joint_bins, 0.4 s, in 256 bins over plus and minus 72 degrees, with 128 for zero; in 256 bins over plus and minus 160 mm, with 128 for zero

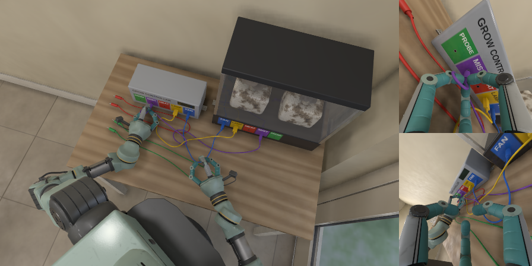R joints 27 18 -74 98 7 -4 -154, 393 179 92, 34 94 -8, -3 -8 -100, 28, tips 0 -22 133, 19 11 132, -19 11 133. L joints -26 34 -3 109 -42 -50 -73, 398 490 42, 84 50 -21, 18 11 98, 6, tips 0 12 133, 9 -6 135, -8 -5 133. Torso joints 434. Base. Camera 161 -9 1101, 28 24 -93, 72 -69 4

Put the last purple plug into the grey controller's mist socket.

128 128 128 128 128 128 128 51 128 128 128 128 128 128 128 128 128 128 128 128 128 128 128 128 9 128 125 125 124 130 122 132 130 123 128 128 128 128
